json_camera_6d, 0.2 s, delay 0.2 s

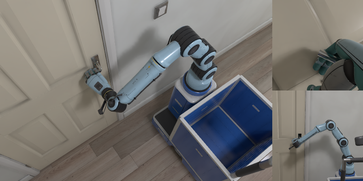R -237 -60 1310, -19 -29 94, -73 -60 -33, 35, tips 17 27 148, 25 81 148, 4 79 148, -15 84 145, -33 88 130. Camera 2071, 1 -46 -89
{"arm": {"position": [-0.237, -0.060, 1.310], "rotation": [-0.657, 0.747, 0.100, -0.730, -0.598, -0.332], "gripper": 0.035, "thumb": [0.017, 0.027, 0.148], "index": [0.025, 0.081, 0.148], "middle": [0.004, 0.079, 0.148], "ring": [-0.015, 0.084, 0.145], "little": [-0.033, 0.088, 0.130]}}

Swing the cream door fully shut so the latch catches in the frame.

{"arm": {"position": [-0.262, -0.060, 1.278], "rotation": [-0.725, 0.646, -0.238, -0.555, -0.753, -0.355], "gripper": 0.050, "thumb": [0.017, 0.025, 0.148], "index": [0.024, 0.084, 0.149], "middle": [0.005, 0.102, 0.151], "ring": [-0.015, 0.088, 0.145], "little": [-0.033, 0.088, 0.130]}}
